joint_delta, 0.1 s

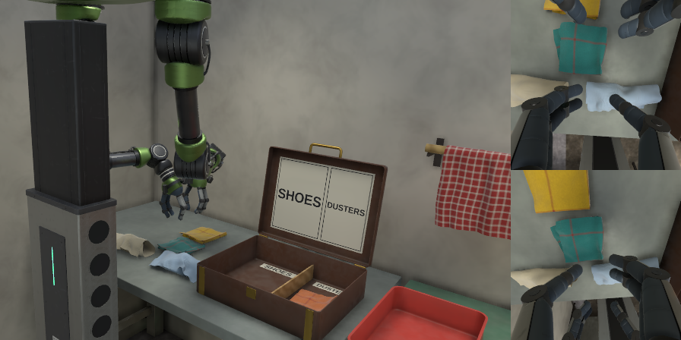R joints -30 15 74 39 -75 117, 466 87 965, -13 0 -99, -1 -100 0, 38, tips 0 -28 145, 12 27 146, -12 27 147. L joints -14 -19 110 38 -76 96, 364 86 963, 14 0 -99, 0 -100 0, 38, tips 0 28 146, 12 -27 146, -12 -27 147. Torso joints 841. Base. Camera -783 -1074 1532, 80 56 -23, 58 -81 5

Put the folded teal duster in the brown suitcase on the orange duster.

R500501493501505496501t500500500i500500500m500501500 L500501494501504496501t500500500i500500500m500500500 T477 B500500500
